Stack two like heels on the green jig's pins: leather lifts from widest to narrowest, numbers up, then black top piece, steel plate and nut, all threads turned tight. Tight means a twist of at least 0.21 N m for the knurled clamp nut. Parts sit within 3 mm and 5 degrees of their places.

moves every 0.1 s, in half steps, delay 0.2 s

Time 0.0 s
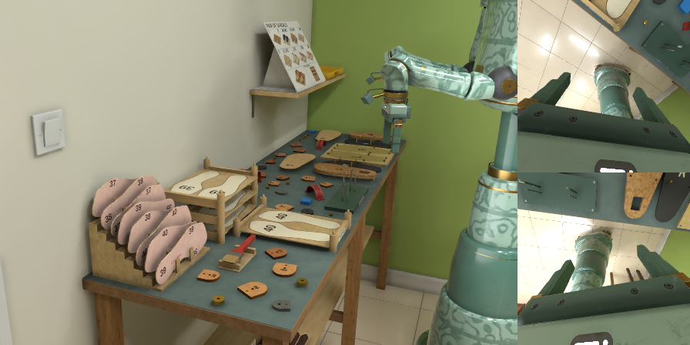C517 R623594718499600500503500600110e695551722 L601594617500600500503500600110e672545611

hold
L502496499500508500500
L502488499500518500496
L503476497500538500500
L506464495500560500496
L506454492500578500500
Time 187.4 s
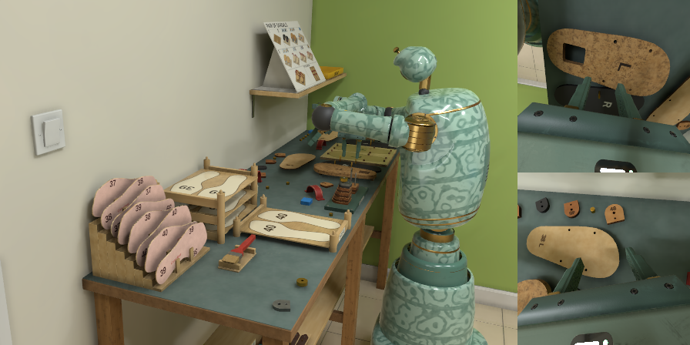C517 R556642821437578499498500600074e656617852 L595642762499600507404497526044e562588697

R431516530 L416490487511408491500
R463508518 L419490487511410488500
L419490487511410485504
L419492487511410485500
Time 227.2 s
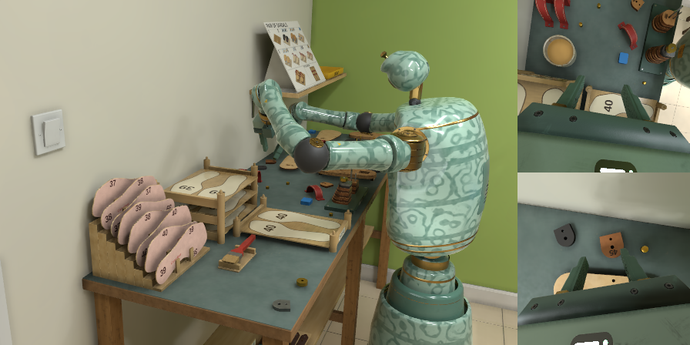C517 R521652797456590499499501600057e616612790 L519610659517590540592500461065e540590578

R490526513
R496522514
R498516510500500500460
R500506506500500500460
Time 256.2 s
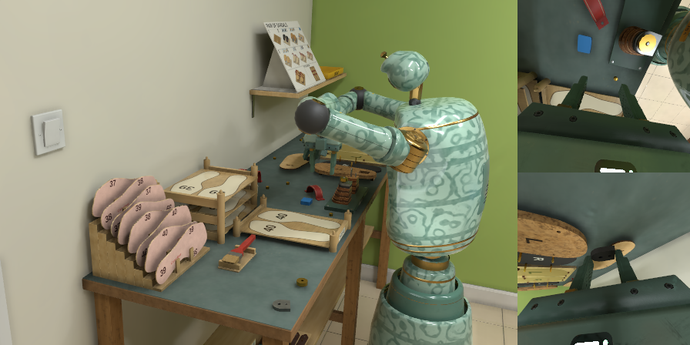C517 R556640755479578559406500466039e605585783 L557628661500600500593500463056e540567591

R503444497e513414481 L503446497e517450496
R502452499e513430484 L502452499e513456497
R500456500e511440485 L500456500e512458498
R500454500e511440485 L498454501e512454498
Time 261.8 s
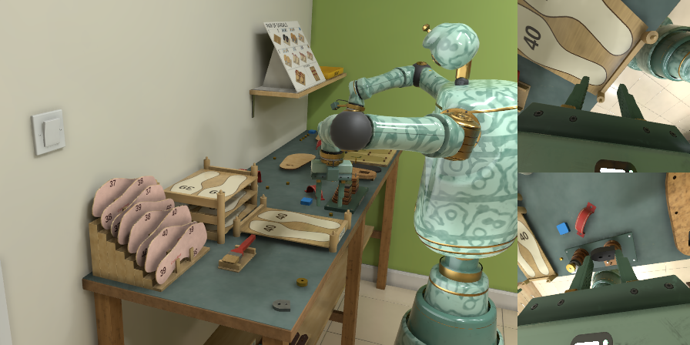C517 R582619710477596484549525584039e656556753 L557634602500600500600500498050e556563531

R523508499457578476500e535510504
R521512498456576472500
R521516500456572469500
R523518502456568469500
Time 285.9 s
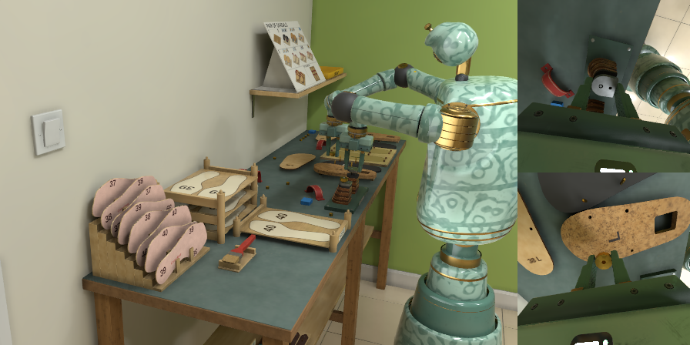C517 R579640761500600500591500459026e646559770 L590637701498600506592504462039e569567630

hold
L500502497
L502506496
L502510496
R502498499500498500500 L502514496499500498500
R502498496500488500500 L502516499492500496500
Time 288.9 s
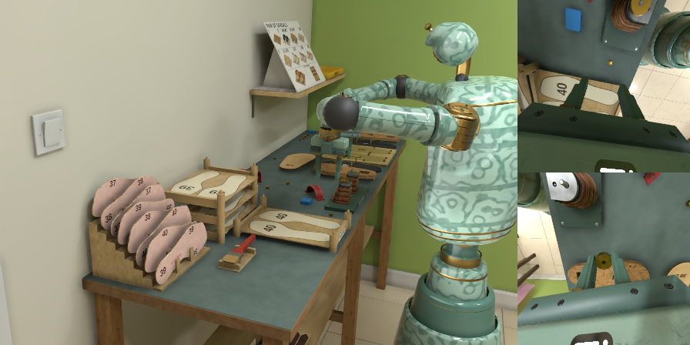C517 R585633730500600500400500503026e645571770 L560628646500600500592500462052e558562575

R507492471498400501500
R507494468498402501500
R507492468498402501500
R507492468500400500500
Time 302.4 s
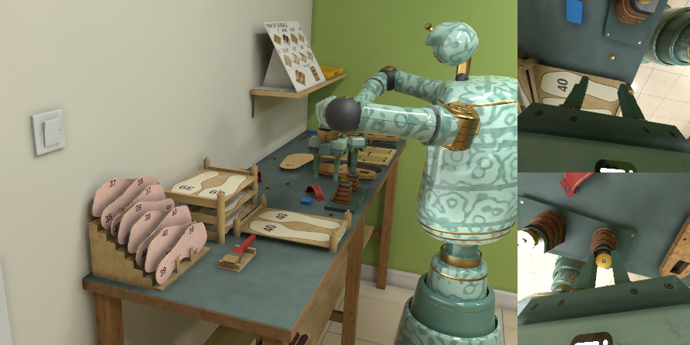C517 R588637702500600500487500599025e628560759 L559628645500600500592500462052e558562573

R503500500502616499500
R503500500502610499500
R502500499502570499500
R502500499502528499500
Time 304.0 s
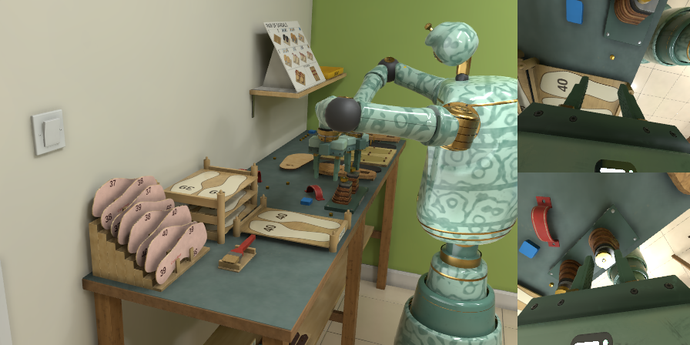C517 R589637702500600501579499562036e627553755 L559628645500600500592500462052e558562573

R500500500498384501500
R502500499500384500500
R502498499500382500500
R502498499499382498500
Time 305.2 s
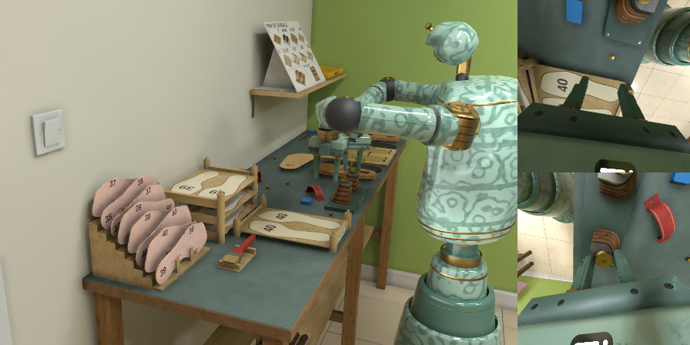C517 R589637702500600501401501487036e629572761 L559628645500600500592500462052e558562573

R500500500500382500500e503536500
R502500499500384500500
R502500499500384500500
R500500500500384500500
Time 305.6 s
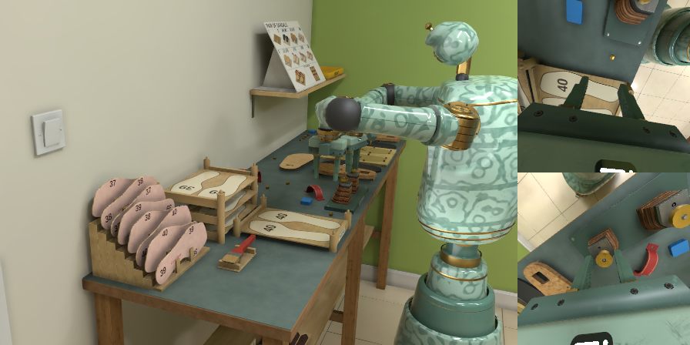C517 R589637702500600501443501418036e630579761 L559628645500600500592500462052e558562573

R500500500499382498500
R502500499499384498500
R502500499499384498500
R502498499498384501500
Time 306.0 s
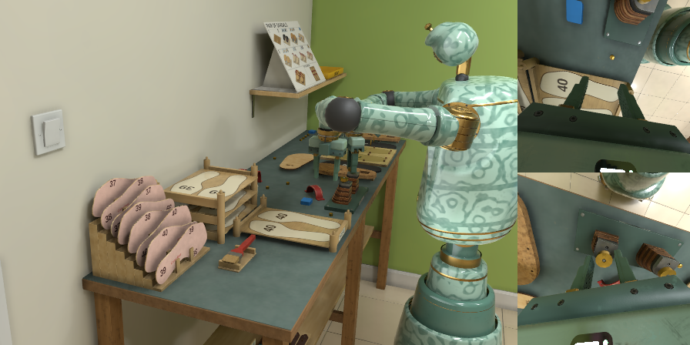C517 R589637702500600501513501401036e631585760 L559628645500600500592500462052e558562573

R501498502498390501500
R501500502500430500500
R500500500500472500500
hold
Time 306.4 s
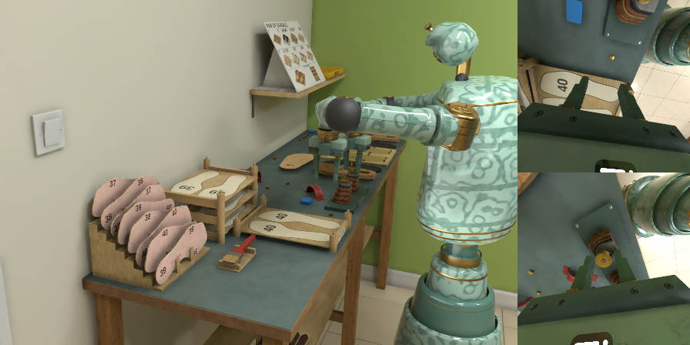C517 R589637702500600501587501451036e632591760 L559628645500600500592500462052e558562573

R502500499500500500464
hold
hold
hold
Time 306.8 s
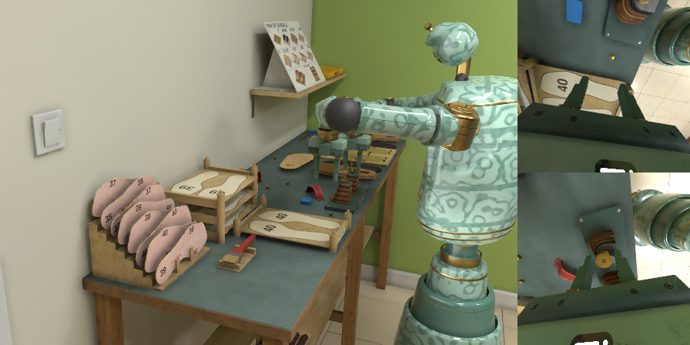C517 R589637702500600501592501462028e632592759 L559628645500600500592500462052e558562573

R500498500500508500500
R502498499500548500500e498494501
R502498499500590500500
R500498500500612500500
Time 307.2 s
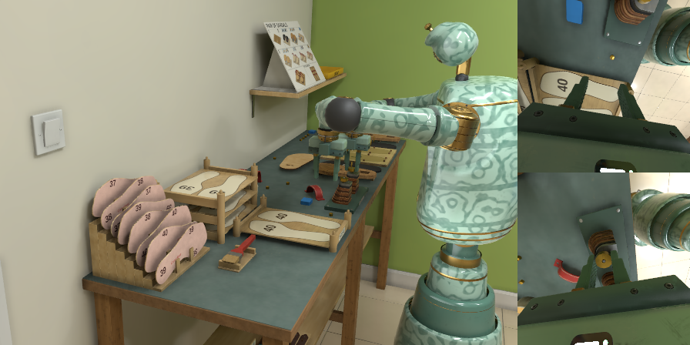C517 R589637702500600501592500460025e632591759 L559628645500600500592500462052e558562573

R500498500501616502500
R500498500503616500500
R500498500503616500500
R500498500503618500500
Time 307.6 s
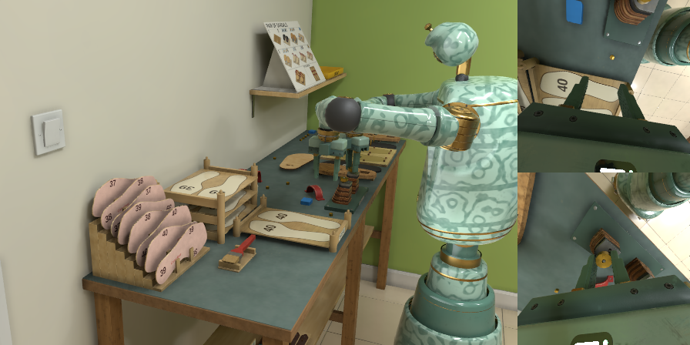C517 R589637702500600501543501410025e631587761 L559628645500600500592500462052e558562573

R500498500503618500500
R500498500503616500500
R501498502503616500500
R501498502503616500500e496476498
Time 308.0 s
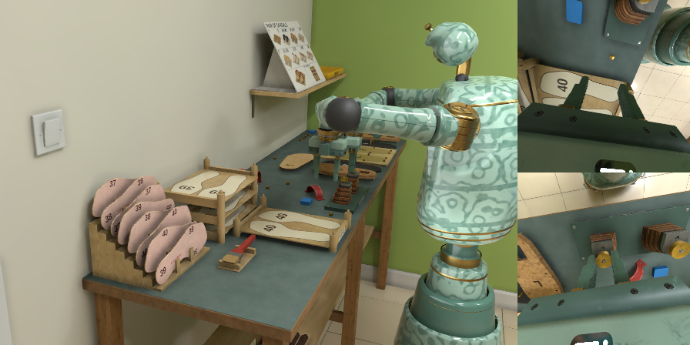C517 R589637702500600500461500408025e630580761 L559628645500600500592500462052e558562573

R501498502502618499500
R501498502502618499500
R501498502502616499500
R501498502502616499500
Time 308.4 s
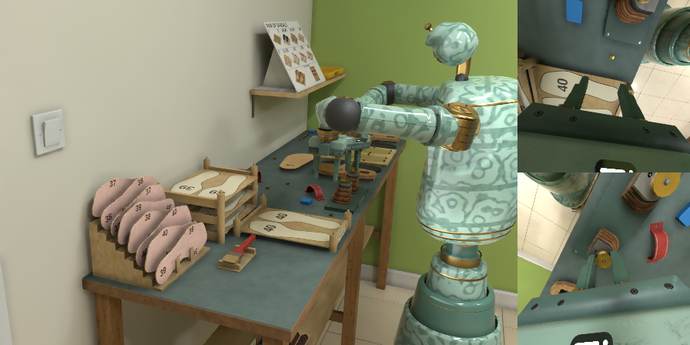C517 R589637702500600501406500467025e630575761 L559628644500600500592500462052e558562573

R501498502502618499500
R501498502502618499500
R501498502502616499500
R501498502502616499500
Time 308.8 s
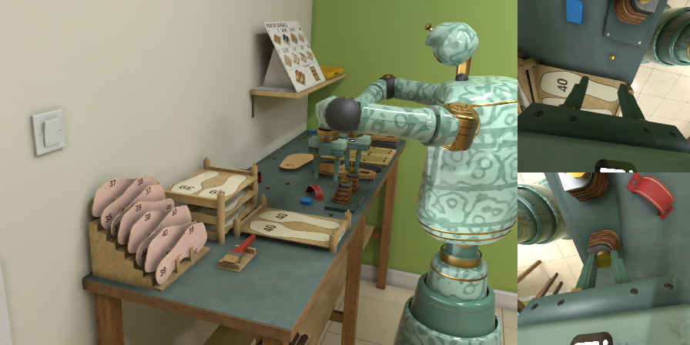C517 R589637702500600500412500548025e629568760 L559628644500600500592500462052e558562573

R503498500502616499500
R503498500502618499500
R503498500502618499500
R503498500502616499500
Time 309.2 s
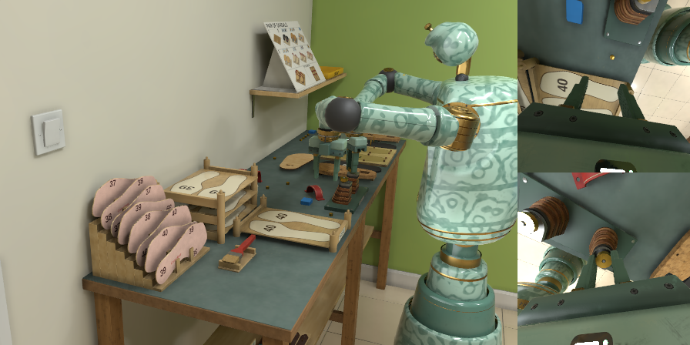C517 R588637702500600500476500597025e628562759 L559628645500600500592500462052e558562573

R503498500502616499500
R503500500502616499500
R503500500502610499500
R503498500502572499500e496486493
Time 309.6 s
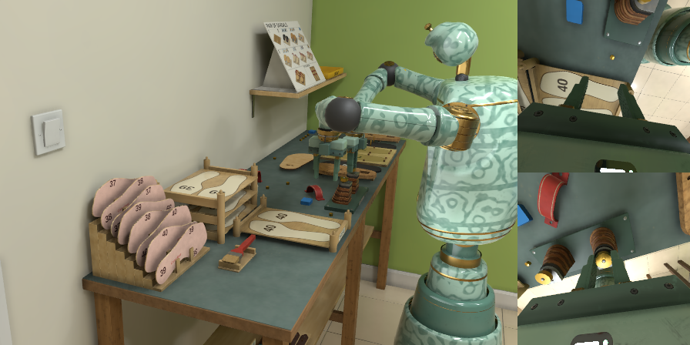C517 R589637702500600500556500583025e628555757 L559628645500600500592500462052e558562573

hold
R502498499502504499500
hold
hold
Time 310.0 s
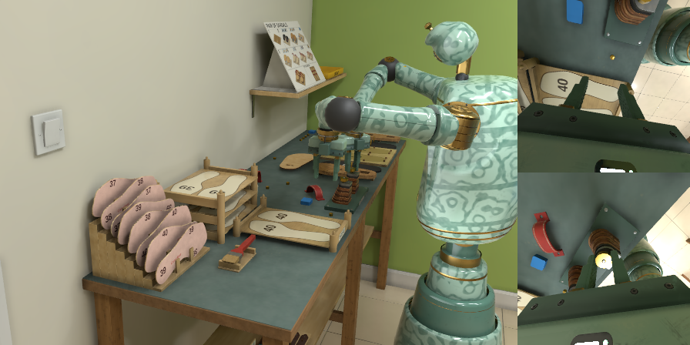C517 R589637702499600501590500543025e627552755 L559628645500600500592500462052e558561573

hold
hold
R502498499502500499511
hold
hold
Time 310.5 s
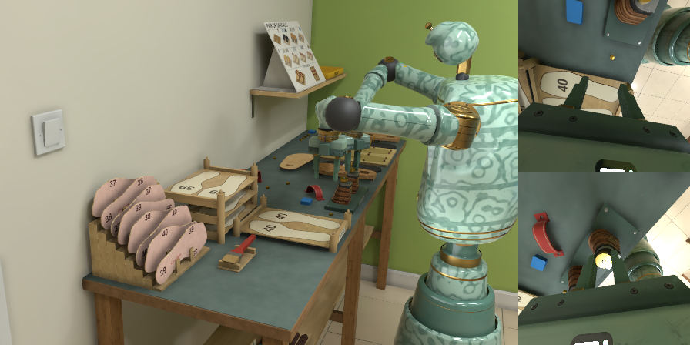C517 R589637702500600501590500543026e627552755 L559628645500600500592500462052e558562573

hold
R501500502500474500500
R503500500499430498500
R502500499499396498500
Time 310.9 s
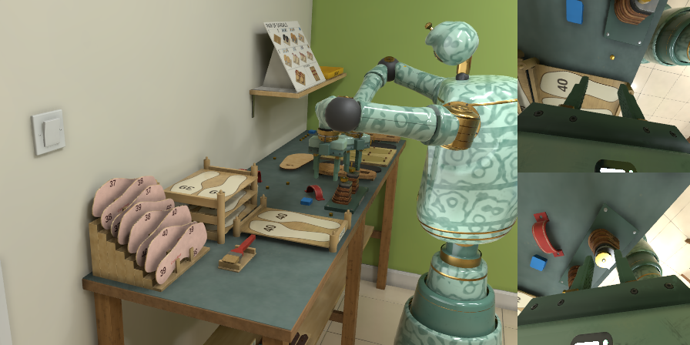C517 R589637702500600502590499544036e627552755 L559628645500600500592500462052e558562573

R500500500499386498500
R500500500500384500500
R502500499498384501500
R502498499497382500500
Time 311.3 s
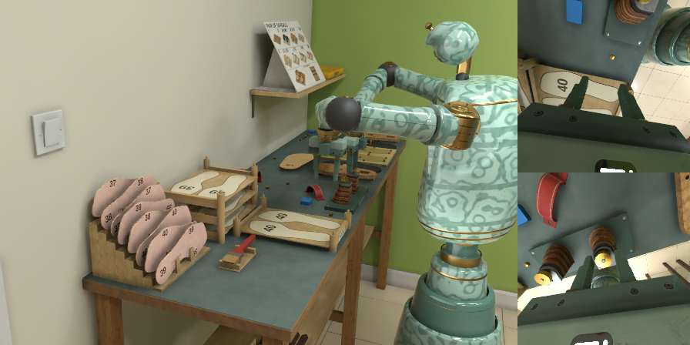C517 R589637702500600501538499592036e627557757 L559628645500600500592500462052e558562573

R500498500499382498500
R500500500500384500500
R502500499500384500500
R503500500500384500500
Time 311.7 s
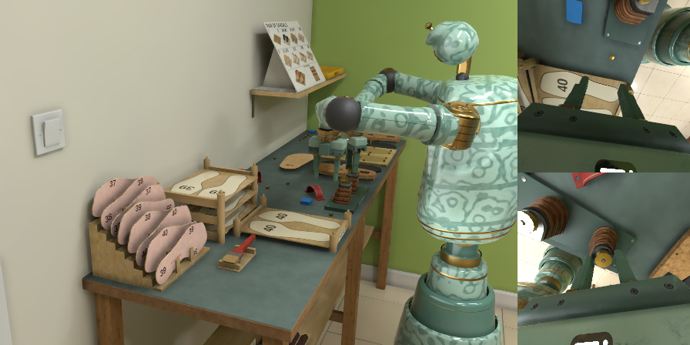C517 R589637702500600501457499590036e628563759 L559628645500600500592500462052e558562573

R501500502500384500500
R500500500500382500500
R500500500499382498500
R502498499499384498500
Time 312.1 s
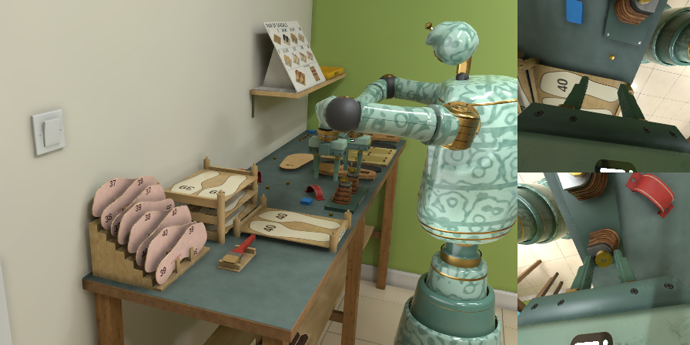C517 R589637703500600501404500529036e629569760 L559628645500600500592500462052e558562573

R502498499500384500500
R500500500498384501500
R500500500498384501500
R501500502500384500500e504536502
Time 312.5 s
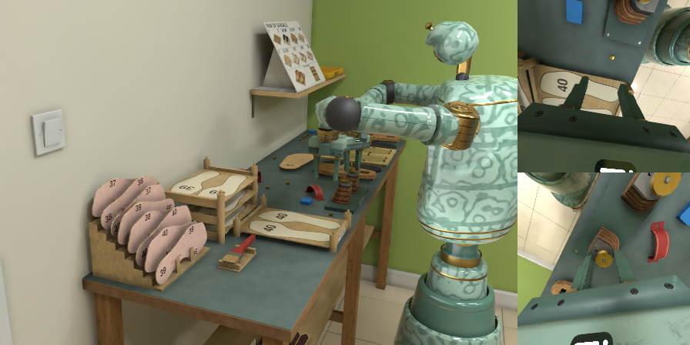C517 R589637702500600501410501457036e630574761 L559628645500600500592500462052e558562573

R502500499500382500500
R502500499499382498500
R500498500500384500500
R503498500500384500500
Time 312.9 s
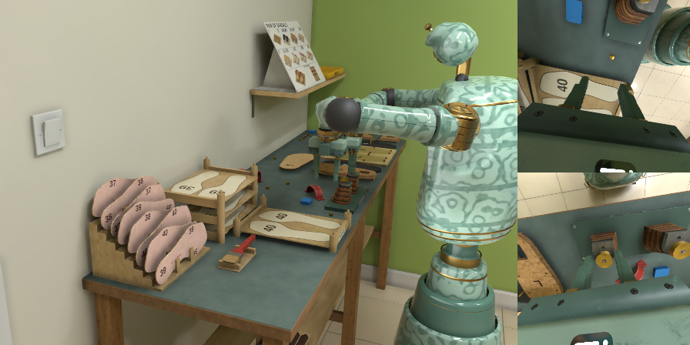C517 R589637702500600501482501402036e630582761 L559628645500600500592500462052e558562573

R502500499500384500500
R500500500499384498500
R500500500499384498500
R500500500500408500500
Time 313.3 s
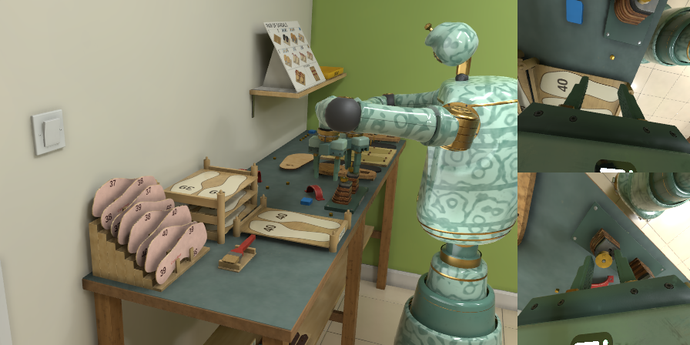C517 R589637702500600502560501420036e631587760 L559628645500600500592500462052e558562573

R502500499500452500500
hold
hold
R502500499500500500464
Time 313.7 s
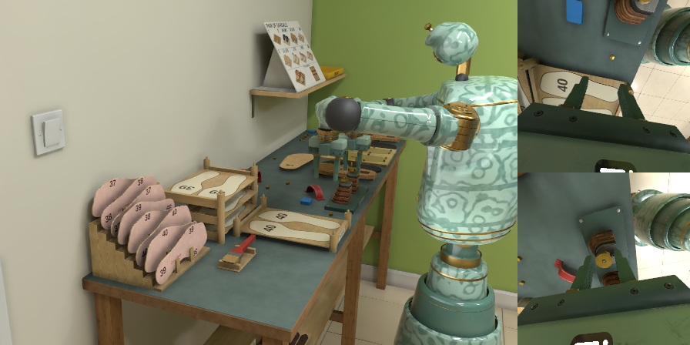C517 R589637702500600501592500461036e631592759 L559628645500600500592500462052e558562573

hold
hold
hold
R500498500500526500500
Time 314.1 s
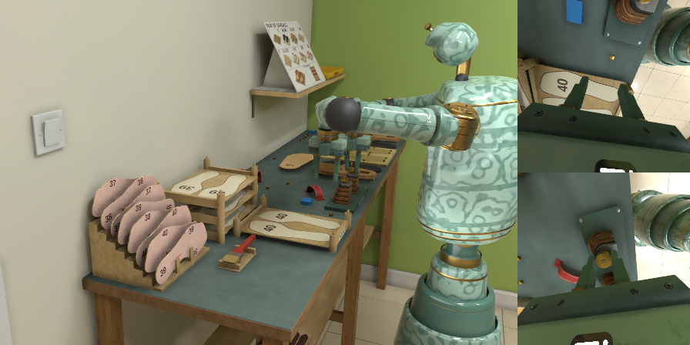C517 R589637702500600501592500462025e631592759 L559628645500600500592500462052e558562573

R500498500500570500500
R500498500500604500500e500478506
R500498500501616502500
R500498500501616502500
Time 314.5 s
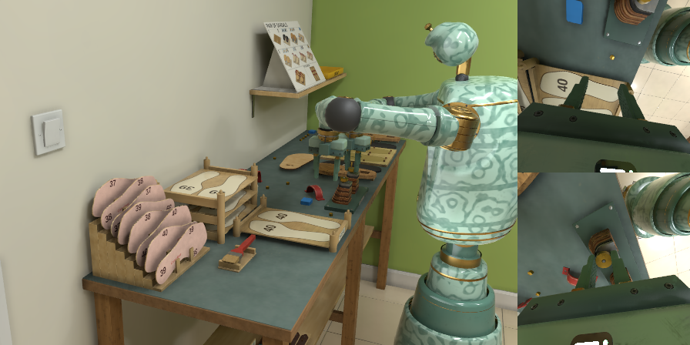C517 R589637702500600501576500435025e631590760 L559628645500600500592500462052e558562573

R500498500501616502500
R500498500501616502500
R501498502503618500500
R501498502503618500500
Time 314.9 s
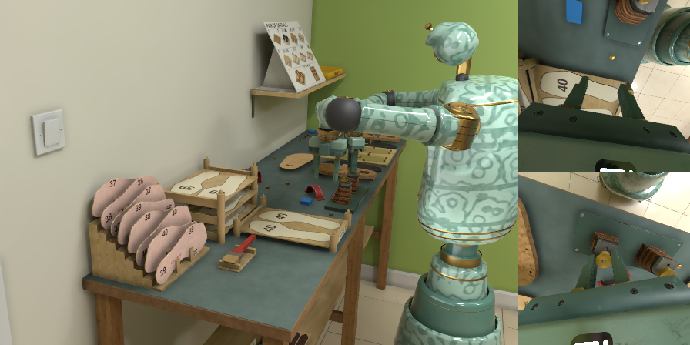C517 R589638702500600500513500401025e631584761 L559628645500600500592500462052e558562573

R501498502503618500500
R501498502503616500500
R501498502503616500500
R501498502503616500500
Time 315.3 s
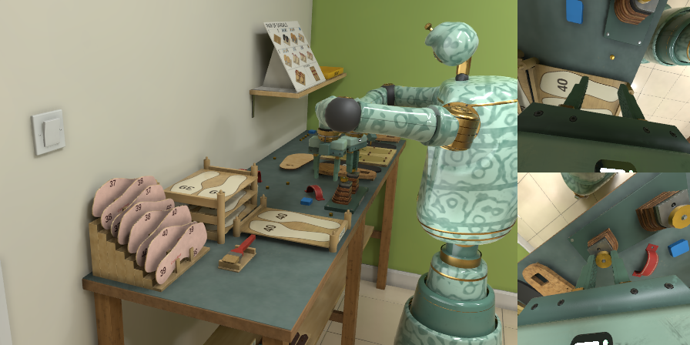C517 R589638702500600500427500432025e630578761 L559628644500600500592500462052e558562573

R501498502502616499500
R501498502502618499500e495476497
R501498502502618499500
R501498502502616499500
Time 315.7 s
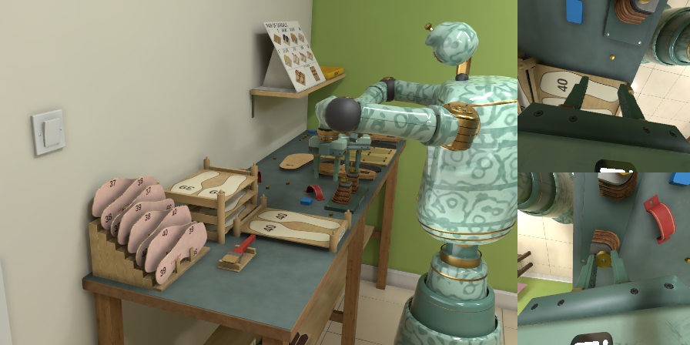C517 R589638702499600500400499508025e629572761 L559628644500600500592500462052e558562573

R501498502502616499500
R501498502502618499500
R501498502502618499500
R503498500502616499500
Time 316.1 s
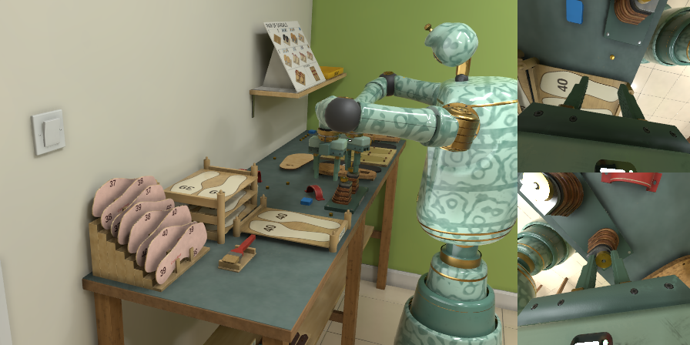C517 R589638702500600501439499579025e629566760 L559628644500600500592500462052e558562573

R503498500502616499500
R503498500502616499500
R503498500502618499500
R503498500502618499500
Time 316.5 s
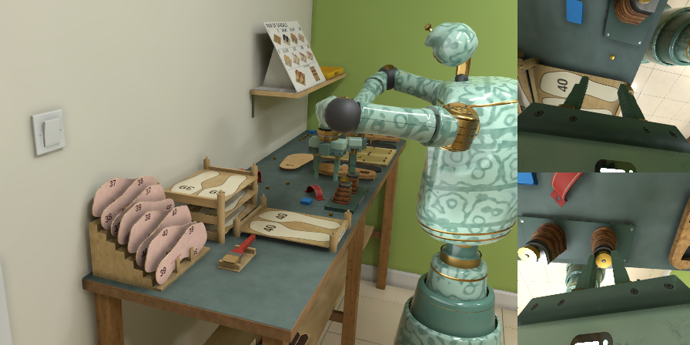C517 R589638702500600500518500598025e628560758 L559628645500600500592500462052e558562573

R503498500502616499500
R503498500502590499500
R502498499502548499500
hold
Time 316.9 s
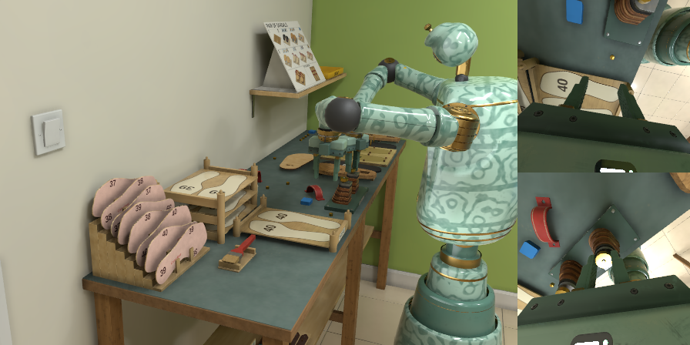C517 R589638702499600500584500554025e627553756 L559628645500600500592500462052e558562573

hold
hold
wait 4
R502498499502500499511
hold
